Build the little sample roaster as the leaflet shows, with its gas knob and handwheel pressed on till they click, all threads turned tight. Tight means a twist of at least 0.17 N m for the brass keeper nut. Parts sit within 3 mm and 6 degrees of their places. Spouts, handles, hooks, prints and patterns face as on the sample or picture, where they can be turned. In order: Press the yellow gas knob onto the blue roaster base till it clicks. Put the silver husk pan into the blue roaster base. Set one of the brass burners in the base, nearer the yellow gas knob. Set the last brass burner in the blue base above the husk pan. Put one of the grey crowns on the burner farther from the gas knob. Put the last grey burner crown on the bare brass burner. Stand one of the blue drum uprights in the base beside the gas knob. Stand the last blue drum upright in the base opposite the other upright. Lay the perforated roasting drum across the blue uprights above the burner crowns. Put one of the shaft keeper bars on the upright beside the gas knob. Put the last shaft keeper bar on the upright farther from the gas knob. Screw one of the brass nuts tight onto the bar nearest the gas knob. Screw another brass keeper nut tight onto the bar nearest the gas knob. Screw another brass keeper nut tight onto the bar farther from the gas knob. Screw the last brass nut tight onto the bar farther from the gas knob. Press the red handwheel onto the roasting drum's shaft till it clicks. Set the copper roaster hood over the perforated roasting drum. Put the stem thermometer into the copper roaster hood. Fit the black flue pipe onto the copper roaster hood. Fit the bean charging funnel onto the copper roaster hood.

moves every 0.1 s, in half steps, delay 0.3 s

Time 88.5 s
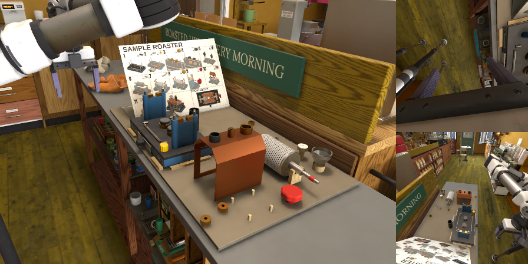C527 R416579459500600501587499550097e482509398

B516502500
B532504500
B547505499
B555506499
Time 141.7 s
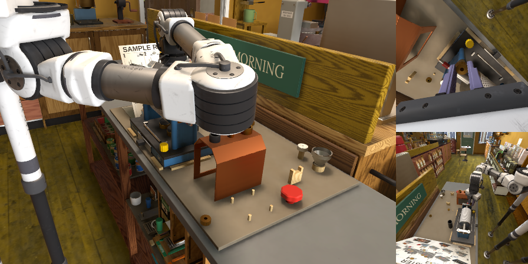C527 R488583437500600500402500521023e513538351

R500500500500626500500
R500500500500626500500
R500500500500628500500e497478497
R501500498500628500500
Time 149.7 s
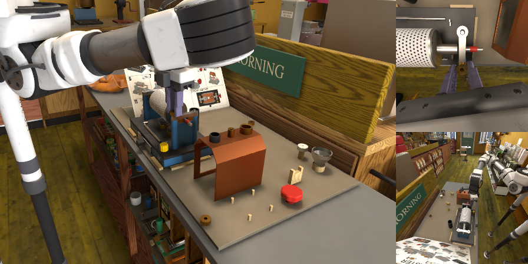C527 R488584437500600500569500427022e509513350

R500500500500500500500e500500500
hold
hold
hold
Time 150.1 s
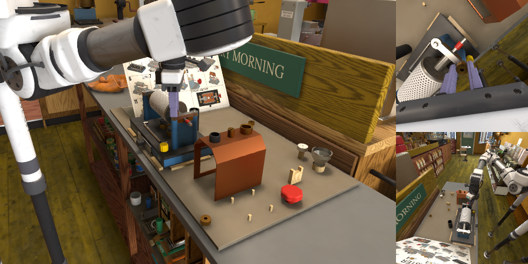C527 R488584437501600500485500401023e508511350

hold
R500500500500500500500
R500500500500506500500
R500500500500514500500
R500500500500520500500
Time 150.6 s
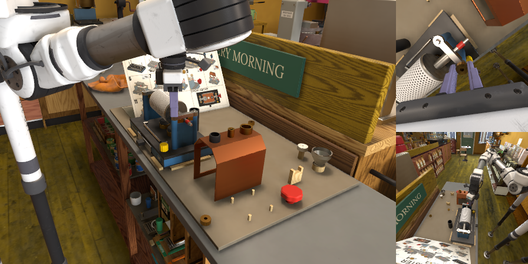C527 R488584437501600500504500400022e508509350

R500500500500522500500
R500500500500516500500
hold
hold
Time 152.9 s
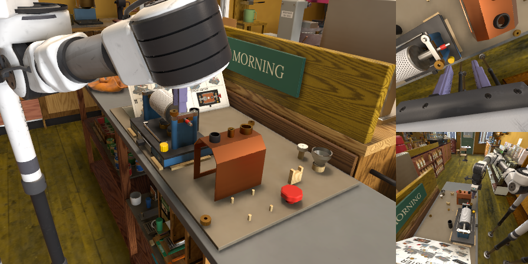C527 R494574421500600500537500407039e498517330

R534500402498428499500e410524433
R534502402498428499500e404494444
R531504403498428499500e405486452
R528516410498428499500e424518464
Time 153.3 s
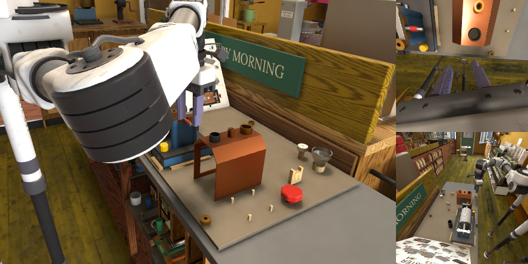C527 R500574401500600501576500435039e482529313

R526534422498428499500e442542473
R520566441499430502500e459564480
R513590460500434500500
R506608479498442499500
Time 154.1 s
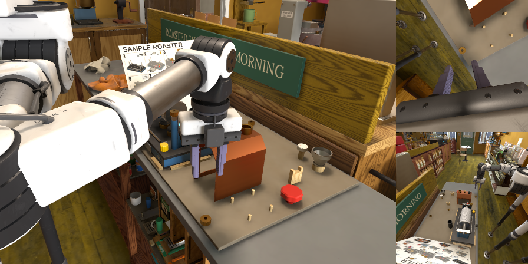C527 R509591373500600500597500524039e456542300

R500550500500488500500e497530503
R499524502e497518501
R500508500
hold
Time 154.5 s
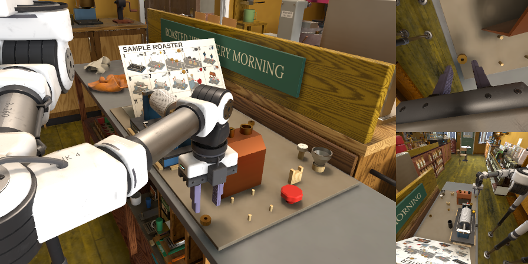C527 R509611373499600500588500548039e455551300

hold
R500508500
R500516500
R500524500
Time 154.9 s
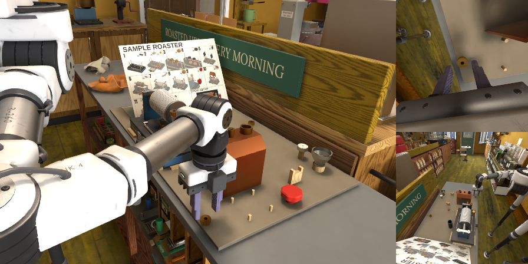C527 R510614373500600500587500549039e455553300

R502528501
R501526503
R501520503
R500510500
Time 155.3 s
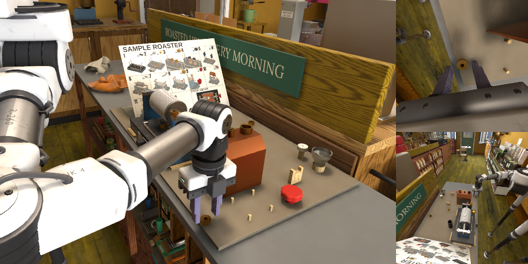C527 R510617373500600500587500549039e455554301

hold
hold
R500500500501498498461
hold
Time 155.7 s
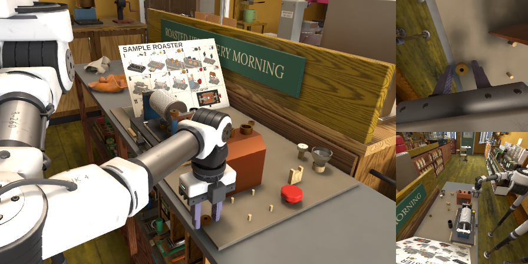C527 R510621373500600500587500549039e455556301

R500500500500500500500
hold
hold
hold
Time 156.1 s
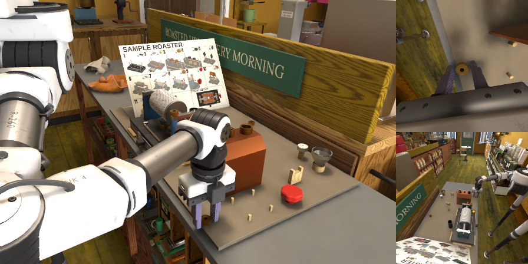C527 R510621373500600500587499550034e454556301

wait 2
R500482500
R500460500500498500500
R500430500500488500500e504468495
R499410502500478500500e508460497
R499392502500468500500
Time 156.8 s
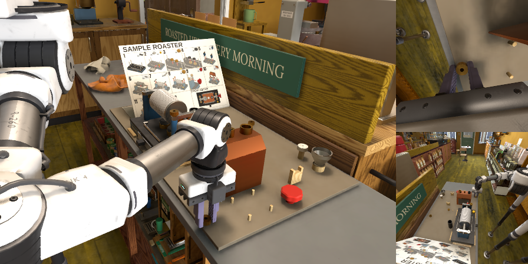C527 R510620373500600500587500550023e455555301

R499384504500462500500
R498382512500454500500
R497390529500446500500
R495410558499438502500
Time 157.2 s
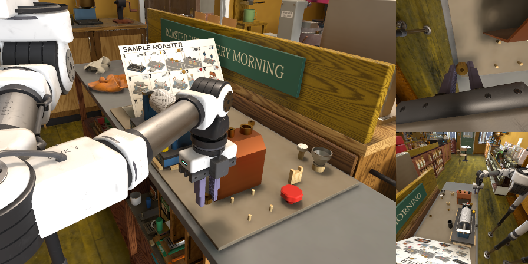C527 R510606373500600500582500558023e456547300

R493434585499432502500e581446534
R489464605500430500500e596442552
R490484616500432500500e605458562
R488498620502434501500e610484575
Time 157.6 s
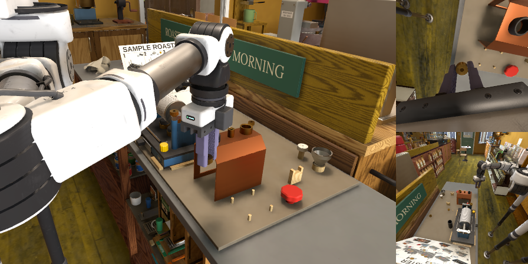C527 R509581379501600500554500584023e462535302

R489500618502434501500
R489500618502434501500
R489500618500434500500
R488500620500434500500
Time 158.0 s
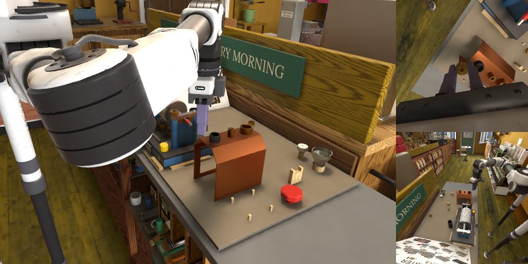C527 R507576401500600499509501600023e483527314

R489502618500436500500
R489504612502440501500
R490508599502446501500
R493516568503462499500
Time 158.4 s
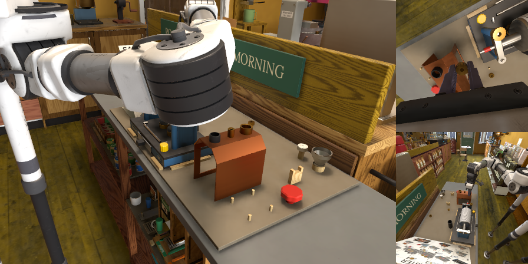C527 R504577421500600499469501595023e503526334

R496522537501480498500
R499516513500492500500
hold
hold
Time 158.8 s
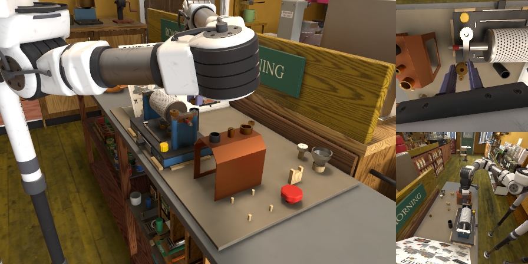C527 R502578444500600499432500574023e514527354

hold
R501502498
R501506498503502499500
R501508498
R501510498
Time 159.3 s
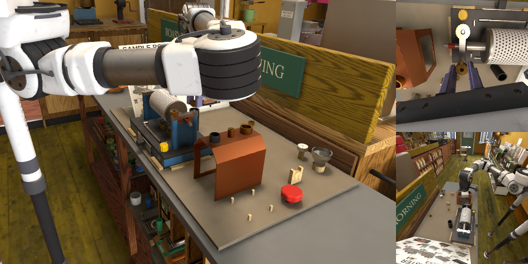C527 R502580445500600500430500571023e515528356

R500510500
R500512500
R500512500
R500512500
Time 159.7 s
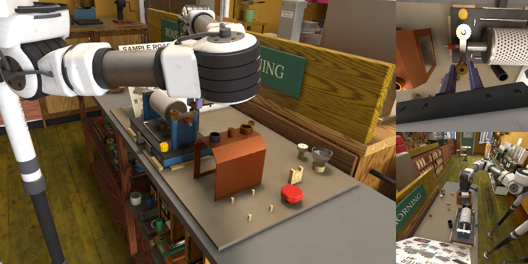C527 R502582445500600501430500572023e514529355

R498508499
R500500500
hold
hold
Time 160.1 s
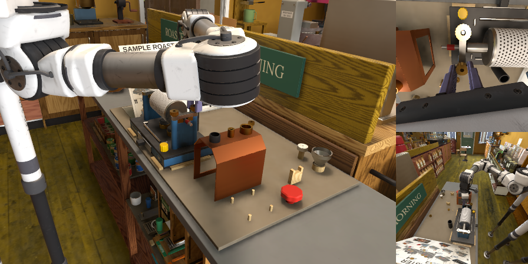C527 R502584445500600501430500572022e515530355

hold
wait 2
R501500498499546502500
R501502498499592502500
R501502498499618502500
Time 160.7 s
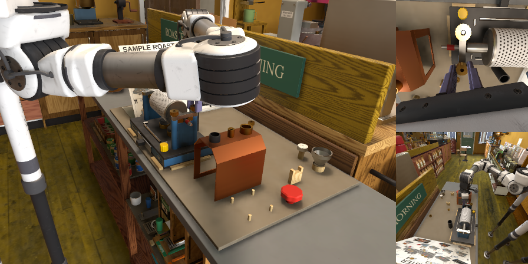C527 R502584445500600501430500572022e515530355

R501502498499620502500
R501502498499620502500
R499502497499620502500
R499502497500622500500
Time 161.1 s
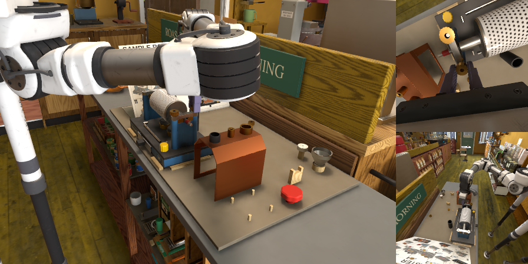C527 R502584445500600501472499596022e514527355

R500502496499622502500e496484500
R500502496499620502500
R500502496499620502500
R500502496499620502500
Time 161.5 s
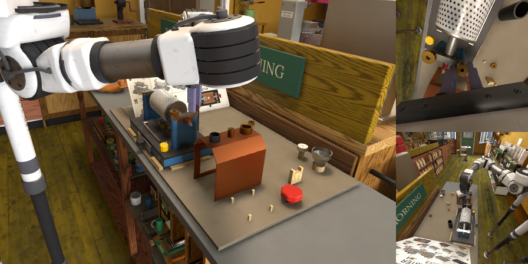C527 R502584445500600501552499585022e513522355

R499502497499620502500
R499502497499620502500
R499502497499622502500
R499502497499622502500
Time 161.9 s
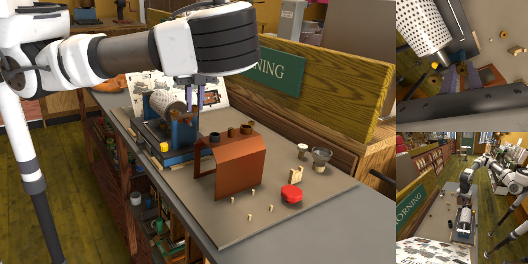C527 R502584445500600501598500520022e512518355

R497502497499620502500
R497502497499620502500e499496502
R497502497501620503500e503512499
R497502497501620503500
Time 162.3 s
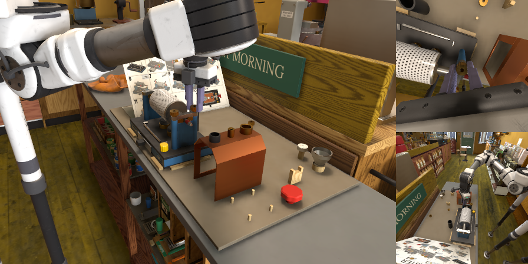C527 R502584445501600501586500450022e511511356

R497502497501620503500e500504500
R499502497501622503500e503514499
R498502499501622503500
R498502499501620503500
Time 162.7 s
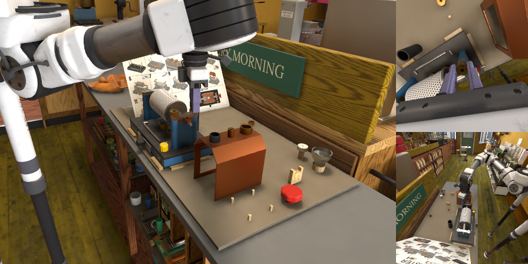C527 R502584445501600500512500401022e510510356

R498502499501612503512
R498502499501574503500
R498502499500532500500
hold
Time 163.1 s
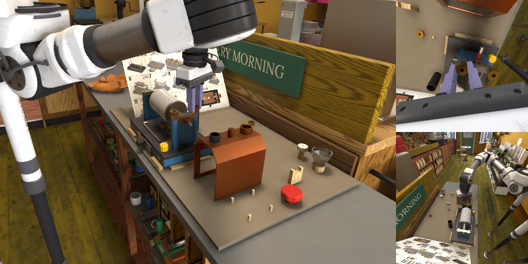C527 R502584445501600500443500418022e510508356

hold
hold
R500498500501492503500e503512493
R500496500500452500500
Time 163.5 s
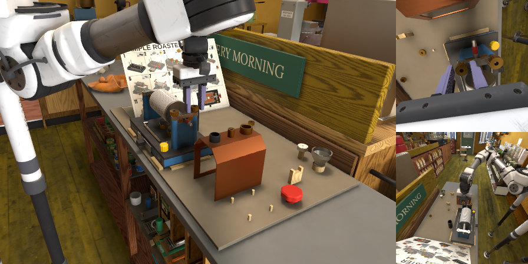C527 R502585445501600500414501450034e509505357

R501494498500406500500
R500494500500378500500
R500498500500374500500
R500500500501372498500
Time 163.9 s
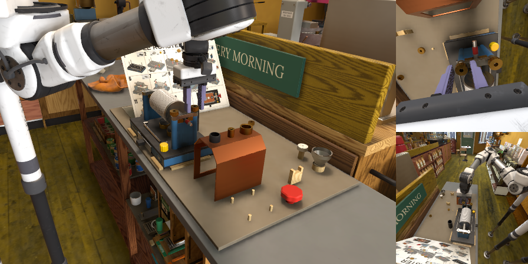C527 R502584445500600500420500440034e509507356

R500500500501372498500e510538497
R500500500501372498500
R500500500500374500500
R500500500498374499500
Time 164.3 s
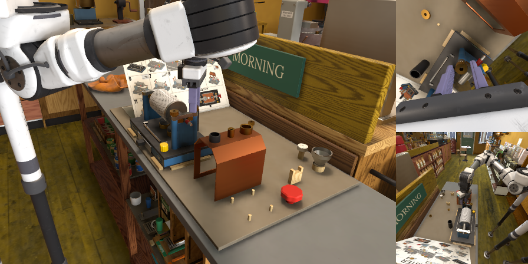C527 R502583445500600500492500400034e511513355

R500500500501372498500
R500500500501372498500
R500500500500372500500
R500500500500374500500
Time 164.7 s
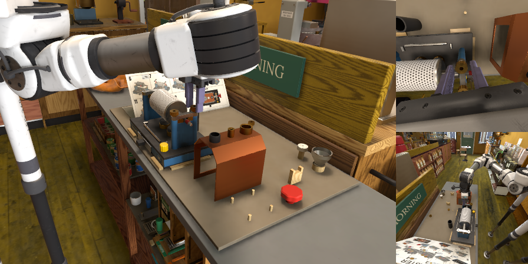C527 R502583445500600500572500430034e513520355

R500502500500374500500e505532498
R500500500501372498500
R500500500501372498500
R500500500500372500500
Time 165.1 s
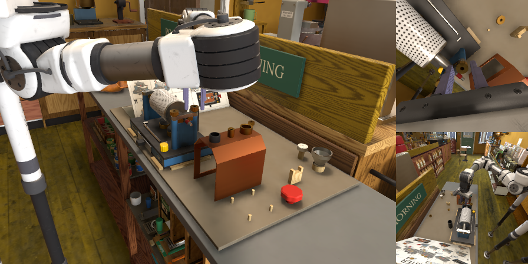C527 R502583445500600500599500511034e514525355

R500502500498374499500
R500500500501374498500
R500500500501372498500
R501500498500372500500
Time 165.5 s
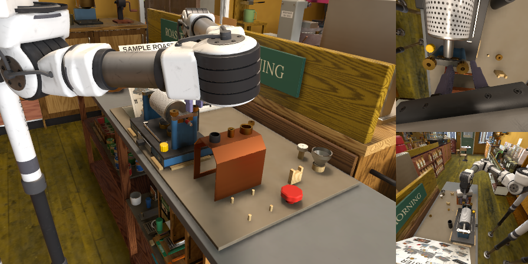C527 R502583445500600501555500583034e514530355

R500500500498372499500e503522508
R500500500500374500500
R500500500500374500500
R500500500501374498500
